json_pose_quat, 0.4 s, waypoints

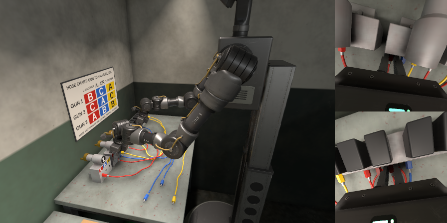R 643 -140 895, 31 2 -95, 6 -100 0, 15. L 619 201 896, 26 2 -97, 7 -100 0, 15. Base. Camera 118 874 1512, 27 -88 -39, -96 -28 -2
{"right": {"position": [0.643, -0.140, 0.895], "rotation": [0.006, -0.987, -0.030, -0.157], "gripper": 0.015}, "left": {"position": [0.619, 0.201, 0.896], "rotation": [0.004, -0.991, -0.033, -0.129], "gripper": 0.015}, "base": [0.000, 0.000, 0.000]}

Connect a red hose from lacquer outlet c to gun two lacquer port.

{"right": {"position": [0.643, -0.140, 0.896], "rotation": [0.006, -0.987, -0.030, -0.158], "gripper": 0.025}, "left": {"rotation": [0.004, -0.991, -0.033, -0.131], "gripper": 0.025}}
